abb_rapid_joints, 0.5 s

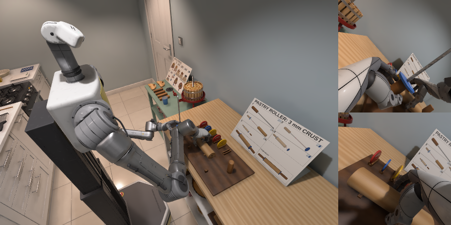R joints 25 26 -58 101 1 -75 68, 581 -87 893, 0 0 -100, 100 0 0, 69, tips 12 9 134, 26 93 135, 7 94 135, -11 44 71. L joints -11 6 -23 82 -36 26 124, 501 50 927, 31 -95 0, -95 -31 -2, 35, tips 14 -25 134, 25 -76 135, 7 -76 136, -11 -77 132. Torso joints 907. Base. Camera 165 -694 1752, 27 73 -63, 90 -42 -10
T_ROB_R: MoveAbsJ [25.4,25.5,-57.8,100.6,0.8,-75.2,67.6], vmax, fine, tool0;
T_ROB_R: g_MoveTo 68.7;
T_ROB_R: Set_thumb [11.7,8.5,134.3];
T_ROB_R: Set_index [25.7,93.3,135.3];
T_ROB_R: Set_middle [6.6,93.6,135.2];
T_ROB_R: Set_ring [-10.7,43.8,70.9];
T_ROB_L: MoveAbsJ [-11.3,6.1,-22.9,82.4,-35.8,25.7,123.8], vmax, fine, tool0;
T_ROB_L: g_MoveTo 34.7;
T_ROB_L: Set_thumb [14.4,-24.9,133.8];
T_ROB_L: Set_index [25.0,-75.9,135.2];
T_ROB_L: Set_middle [7.0,-75.7,135.5];
T_ROB_L: Set_ring [-11.3,-76.6,131.6];
Set_torso [907.4];
Set_base [0.0,0.0,0.0];

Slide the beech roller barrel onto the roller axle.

T_ROB_R: g_MoveTo 53.9;
T_ROB_R: Set_thumb [13.2,14.7,134.3];
T_ROB_R: Set_index [25.7,83.7,135.3];
T_ROB_R: Set_middle [6.6,84.1,135.3];
T_ROB_R: Set_ring [-10.7,43.8,71.0];
T_ROB_L: g_MoveTo 34.5;
T_ROB_L: Set_thumb [14.3,-25.3,133.8];
T_ROB_L: Set_index [24.9,-76.0,135.2];
T_ROB_L: Set_middle [7.0,-75.6,135.5];
T_ROB_L: Set_ring [-11.3,-76.5,131.6];
Set_base [0.1,0.0,0.0];
